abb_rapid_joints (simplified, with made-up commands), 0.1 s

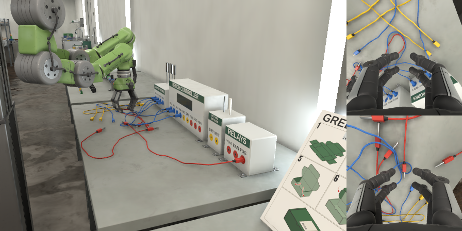R joints -46 -9 73 41 131 133 -16, 392 122 81, 0 0 -100, -98 -21 0, 36, tips 18 -26 147, 18 26 146, -18 26 147, -18 -26 146. L joints 24 -13 81 47 65 -154 -91, 468 373 146, 0 0 -100, 67 74 0, 23, tips 18 19 147, 18 -19 147, -18 -19 147, -18 19 146. Torso joints 760. Base. Camera 117 -1219 454, 34 89 -29, 93 -36 0
T_ROB_R: MoveAbsJ [-45.7,-8.8,72.6,41.4,130.8,133.3,-15.9], v10, fine, tool0;
T_ROB_R: g_MoveTo 36.1;
T_ROB_R: Set_thumb [18.4,-26.1,146.8];
T_ROB_R: Set_index [18.4,26.0,146.5];
T_ROB_R: Set_middle [-18.4,25.6,146.9];
T_ROB_R: Set_ring [-18.4,-26.2,146.5];
T_ROB_L: MoveAbsJ [24.4,-12.9,80.9,47.0,65.0,-153.6,-91.5], v10, fine, tool0;
T_ROB_L: g_MoveTo 22.8;
T_ROB_L: Set_thumb [18.3,19.4,146.8];
T_ROB_L: Set_index [18.4,-19.4,146.8];
T_ROB_L: Set_middle [-18.4,-18.9,146.9];
T_ROB_L: Set_ring [-18.4,19.2,146.4];
Set_torso [759.8];
Set_base [0.0,0.0,0.0];

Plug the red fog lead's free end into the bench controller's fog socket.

T_ROB_R: MoveAbsJ [-45.7,-7.3,68.7,46.4,127.6,137.9,-19.1], v200, fine, tool0;
T_ROB_R: Set_thumb [18.4,-26.2,146.8];
T_ROB_R: Set_index [18.4,26.1,146.4];
T_ROB_R: Set_middle [-18.4,25.8,146.8];
T_ROB_R: Set_ring [-18.4,-26.3,146.4];
T_ROB_L: MoveAbsJ [24.3,-13.4,83.6,44.7,64.5,-153.0,-91.9], v150, fine, tool0;
T_ROB_L: g_MoveTo 22.7;
T_ROB_L: Set_thumb [18.2,20.0,146.6];
T_ROB_L: Set_index [18.4,-19.0,146.2];
T_ROB_L: Set_middle [-18.4,-18.8,146.9];
T_ROB_L: Set_ring [-18.4,19.2,146.3];
Set_torso [754.1];
Set_base [0.1,0.1,0.0];
